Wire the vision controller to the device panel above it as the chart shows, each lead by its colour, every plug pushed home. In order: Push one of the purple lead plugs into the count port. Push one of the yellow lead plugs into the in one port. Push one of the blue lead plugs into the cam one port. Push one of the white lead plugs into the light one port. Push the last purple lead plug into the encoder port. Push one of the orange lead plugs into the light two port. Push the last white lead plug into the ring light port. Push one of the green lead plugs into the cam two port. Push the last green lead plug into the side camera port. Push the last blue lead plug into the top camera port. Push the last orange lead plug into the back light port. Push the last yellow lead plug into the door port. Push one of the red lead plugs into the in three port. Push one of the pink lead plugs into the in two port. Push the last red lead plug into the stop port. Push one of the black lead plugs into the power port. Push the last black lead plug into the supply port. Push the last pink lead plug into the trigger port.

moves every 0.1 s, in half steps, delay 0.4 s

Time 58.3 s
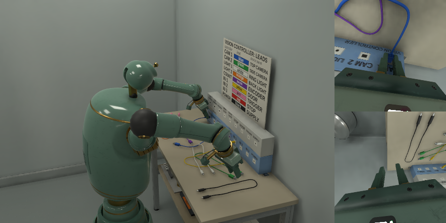C524 R561692528535591521449500586030e480614490 L558731745540591513471499596015e465668740

hold
L500500500500500500500
hold
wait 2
L500500500500500500514
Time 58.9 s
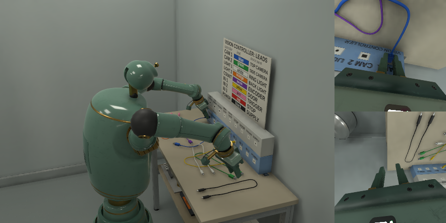C524 R561692528535591521449500586030e480615490 L558731745540591514471498596015e465668740

hold
hold
hold
hold
L495490497501500498500
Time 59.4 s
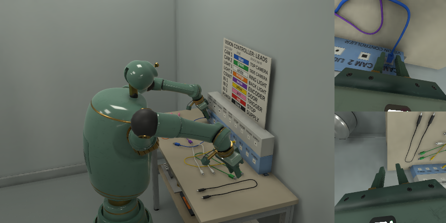C524 R561692528535591521449500586030e480615490 L558731745540591514471499596029e465668740

L487478494
L481466475501506498500
L477462450501514498500
L482474416500524500500
L490488385499534502500
L495496365499542502500
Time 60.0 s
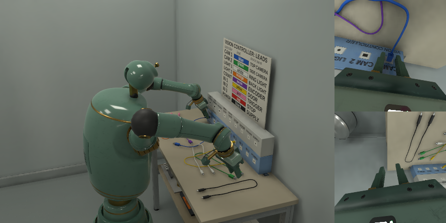C524 R561692528535591521449500586030e480615490 L557730745541590514471498596029e463667741

L494500356498546499500e526498492
L494500356498546499500
L495500354497546501500
L495502354499548502500
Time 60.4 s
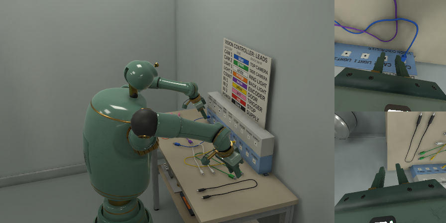C524 R561692528535591521449500586030e480615490 L553723728543590507488498599029e460665742

L495500354499548502500
L494498356497546501500
L496498357498546499500e571500456
L496500357498546499500
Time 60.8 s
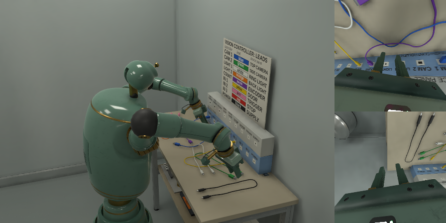C524 R561692528535591521449500586030e480615490 L552723697543590492521498598029e467665739

L494500356498546499500
L494504358499546502500
L495508359499544502500
L496514361498544499500
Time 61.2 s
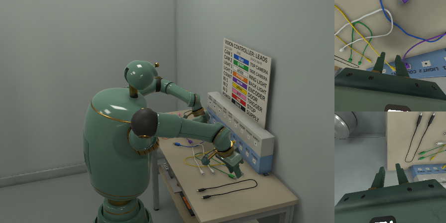C524 R561692528535591521449500586030e480614490 L551724665537590477554499584029e482666731

L496520366498544499500
L496530390498534499500
L497538421498524499500
L498538457498514499500
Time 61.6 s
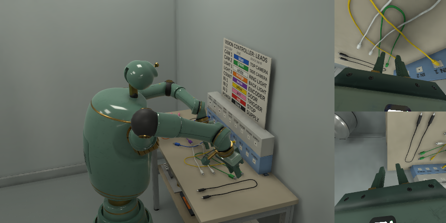C524 R561692528535591521449500586030e480614490 L551724638527591468577500564029e499668715

L500530485
L501518498
L499506502
hold
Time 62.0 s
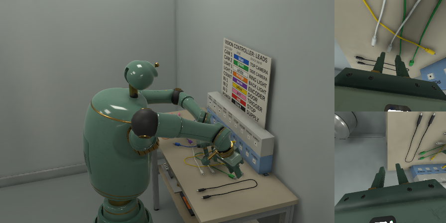C524 R561692528535591521449500586030e480614490 L550731610516590460593500537029e509675697

hold
hold
L501506503502502501500
L502514505502504501503
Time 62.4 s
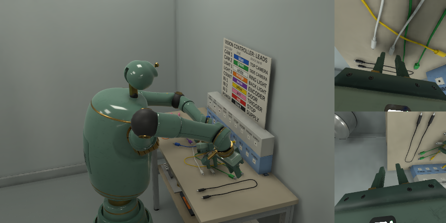C524 R561692528535591521449500586030e480614490 L550736608515590459594500535029e509678695

L501522507
L501524507502502501495
L498520504
L498512499
L500506500
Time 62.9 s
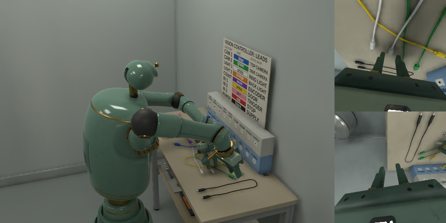C524 R561692528535591521449500586030e480614490 L550737608514590460594500534032e509679695

hold
hold
L500500500500498500473
hold
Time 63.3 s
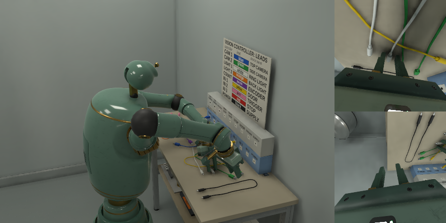C524 R561692528535591521449500586030e480614490 L550741609514591460594500533027e509681695

L498500499500500500500
hold
hold
hold
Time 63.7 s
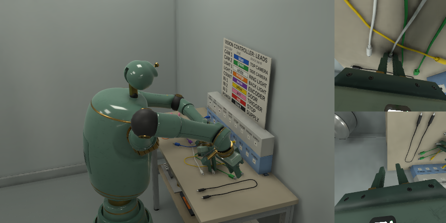C524 R561692528535591521449500586030e480614490 L550742609514591460594500534012e509682695

L498488504
L497474507
L494454522500494500500
L491440538500484500500
L490434568500470500500
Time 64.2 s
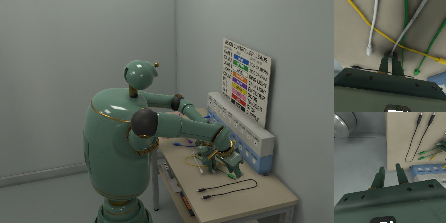C524 R561692528535591521449500586030e480614490 L550742609514591460594500534012e509681695

L486436595500458500500
L484440614499450502500
L487446622501446503500
L489460627502446501500
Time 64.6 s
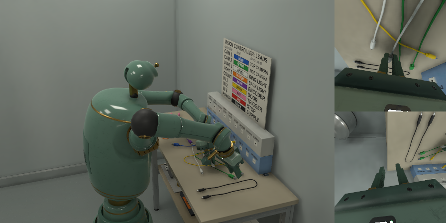C524 R561692528535591521449500586030e480615490 L549733614517591461592500539012e508675700

L492474631502446501500
L496488635501448503500
L500498637499450502500
L506504638500448500500
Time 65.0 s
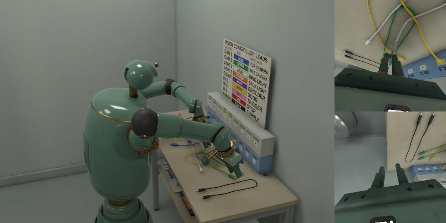C524 R561692528535591521449500586030e480615490 L546719637529590469572500569012e497664718

L514510635502446501500e440494534
L526518629502442501500
L536526623502438501500
L543532611502442501500
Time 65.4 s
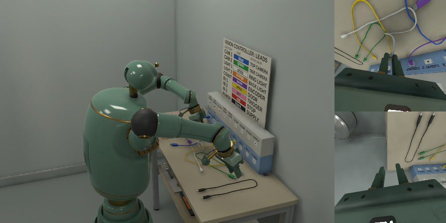C524 R561692528535591521449500586030e480615490 L546716662538591481545500589012e480661733

L547536593503450499500
L547540566501466498500
L541540539501482498500
L531530519
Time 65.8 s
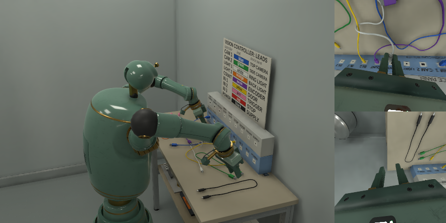C524 R561692528535591521449500586030e480615490 L551720694542591500498501600012e471661738

L521518507
L510510502
hold
hold
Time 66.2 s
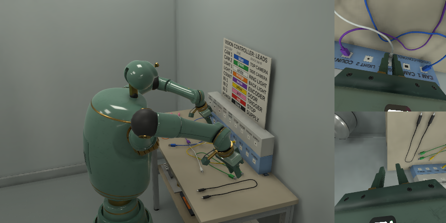C524 R561692528535591521449500586030e480614490 L561729710540591512472500596012e475665736

hold
hold
hold
hold
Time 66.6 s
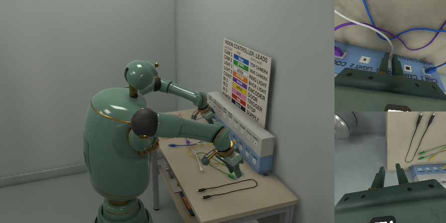C524 R561692528535591521449500586030e480614490 L563731711540591512471500596012e477666734

hold
L500498500
L503498499503500499500
L504496500
L508498502
L510498502
L510500502
L509498504
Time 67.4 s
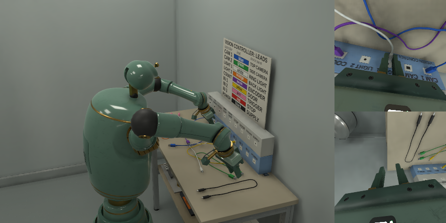C524 R561692528535591521449500586030e480615490 L564731711541590513472499596012e477666734

L510500502
L512500503
L514500504
L515500505
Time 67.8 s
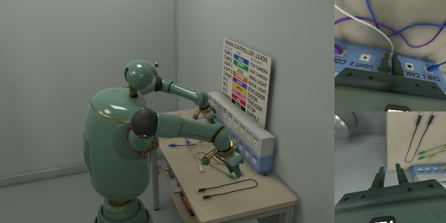C524 R561692528535591521449500586030e480614490 L566731711541590513471499596012e479666733

L517502506
L517500506
L502500501501500498500
hold
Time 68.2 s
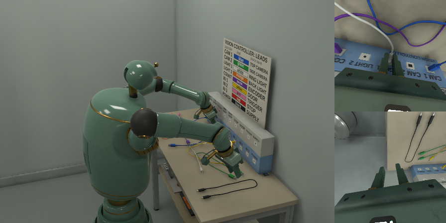C524 R561692528535591521449500586030e480614490 L567731712540591513472499596012e480667733

hold
hold
hold
hold
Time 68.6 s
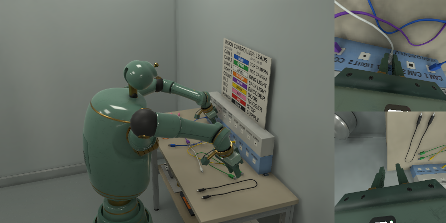C524 R561692528535591521449500586030e480615490 L568731712540591513471499596012e480667732

L500500500500500500500
hold
hold
hold
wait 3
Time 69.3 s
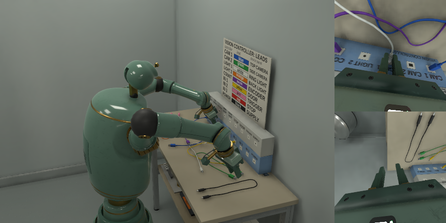C524 R561692528535591521449500586030e480615490 L568731712540591513471499596012e480667732

hold
L500500500500500500514
hold
L498498499
L493490497
L486478496501502498500
L466458488501510498500
L441442475498522499505
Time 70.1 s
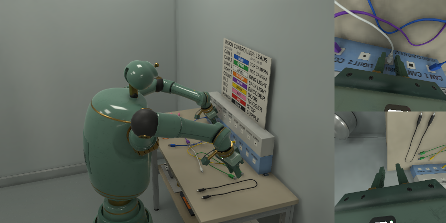C524 R561692528535591521449500586030e480615490 L568731712540591513471499596026e480667732

L418438462498540499500
L405440453500558500500
L412456452500568500500
L428474455499572502500
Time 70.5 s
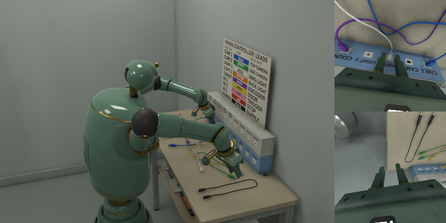C524 R561692528535591521449500586030e480615490 L562724710542590511477499597026e477665735

L444486459499574502500
L453496463499574502500
L459502465499574502500
L461504464499574502500e495502502
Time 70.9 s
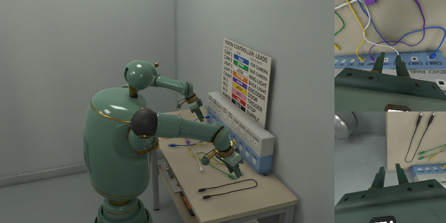C524 R561692528535591521449500586030e480615490 L544713700543590492520499598031e460661742

L457528464499572502500e500508500
L453554463499568502504
L457578469498558499500
L464592477498544499497
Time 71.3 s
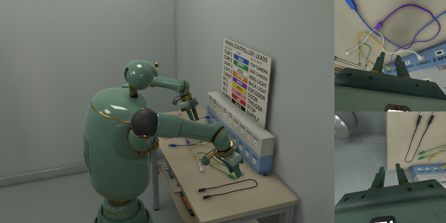C524 R561692528535591521449500586030e480615490 L534713692532590471569499573031e453663743

L478576485500526500500
L490548493
L496524498
L497508501500500500500
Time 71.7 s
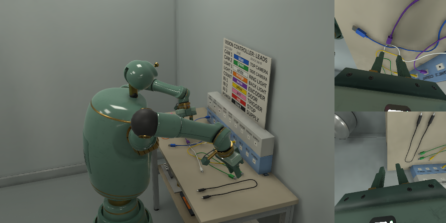C524 R561692528535591521449500586030e480614490 L525726685515590459594500533035e454667743

hold
L500498500
hold
hold
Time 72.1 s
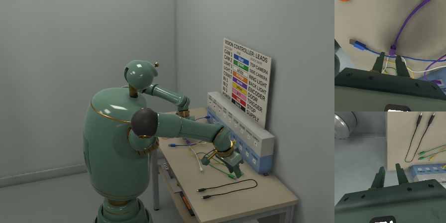C524 R561692528535591521449500586030e480614490 L523736683511590458597500526032e455672742

L503500504
L504502506502500501503
L505506504502498501500
L505506503502498501497
hold
L499500502
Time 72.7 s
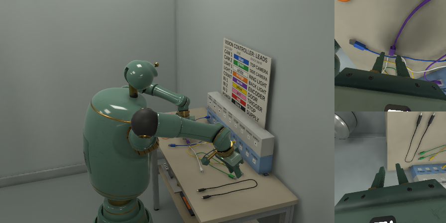C524 R561692528535591521449500586030e480614490 L523736684511590458597500526032e455672742

hold
hold
hold
hold
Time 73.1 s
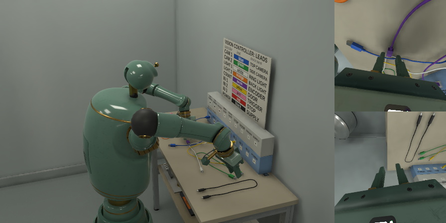C524 R561692528535591521449500586030e480614490 L524737685511591459596501526030e456672742

L500500500
L500504500
L498506499
L498508499
L500508500501500498500
L500506500
